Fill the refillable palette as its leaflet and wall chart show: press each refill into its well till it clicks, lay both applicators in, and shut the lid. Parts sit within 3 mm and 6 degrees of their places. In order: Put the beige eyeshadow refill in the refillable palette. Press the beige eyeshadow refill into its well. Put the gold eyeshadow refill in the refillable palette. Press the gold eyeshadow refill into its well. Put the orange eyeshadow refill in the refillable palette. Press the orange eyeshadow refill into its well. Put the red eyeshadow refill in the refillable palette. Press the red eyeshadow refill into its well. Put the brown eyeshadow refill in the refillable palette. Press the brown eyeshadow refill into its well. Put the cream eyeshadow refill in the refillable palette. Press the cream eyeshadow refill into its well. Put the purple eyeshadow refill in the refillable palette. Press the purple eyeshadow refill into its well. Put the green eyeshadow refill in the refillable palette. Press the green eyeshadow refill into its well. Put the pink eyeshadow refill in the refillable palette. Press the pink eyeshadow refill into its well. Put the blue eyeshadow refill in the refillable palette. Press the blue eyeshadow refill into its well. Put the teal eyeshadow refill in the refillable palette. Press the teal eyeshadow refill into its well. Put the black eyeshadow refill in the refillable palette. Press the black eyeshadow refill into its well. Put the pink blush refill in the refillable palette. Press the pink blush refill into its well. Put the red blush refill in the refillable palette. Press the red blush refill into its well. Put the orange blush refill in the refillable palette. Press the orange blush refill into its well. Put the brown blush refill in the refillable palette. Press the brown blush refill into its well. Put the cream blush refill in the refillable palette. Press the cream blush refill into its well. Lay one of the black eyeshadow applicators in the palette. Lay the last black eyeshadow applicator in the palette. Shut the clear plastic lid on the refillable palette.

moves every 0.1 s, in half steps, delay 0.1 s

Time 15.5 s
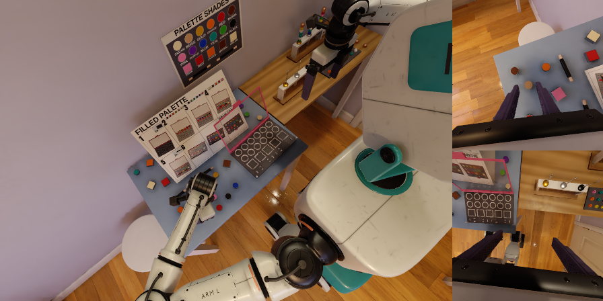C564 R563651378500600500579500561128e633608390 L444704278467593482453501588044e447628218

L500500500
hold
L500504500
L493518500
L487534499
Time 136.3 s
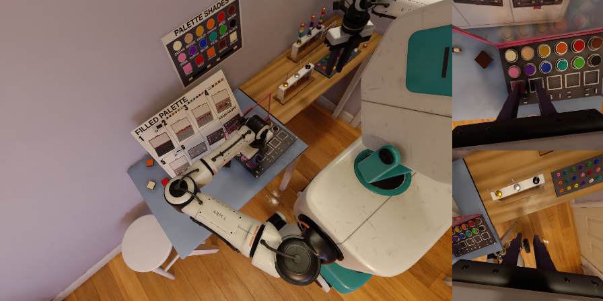C564 R582660402500600500597500523030e652613384 L506710336500600500573500568036e453636283

L494478499500502500514
L471464493500514500500
L444462482501526502500
L417472474504536502500
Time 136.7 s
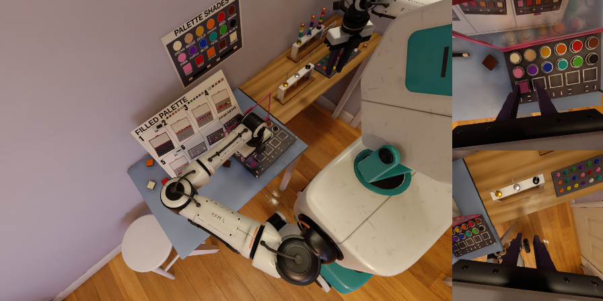C564 R582660402500600500597500523030e652614384 L501705335499600500578500563048e452633281

L399484469504544502500e464486411
L391490468504550502500e471488408
L389490469504550502500e479494408
L389492469504550502500e485496411
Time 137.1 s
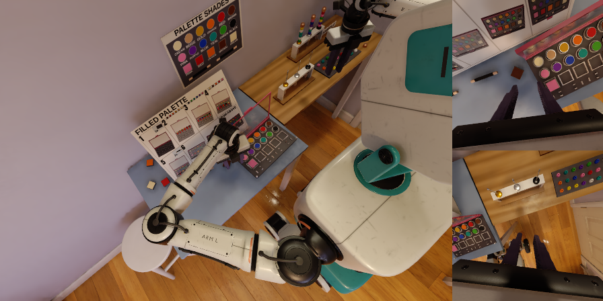C564 R582660402500600500597500523030e652613384 L480701328499600504594500534050e445630262

L391494468504550502500e491496416
L391494468504550502500
L391492468504550502500
L391494468503550501500
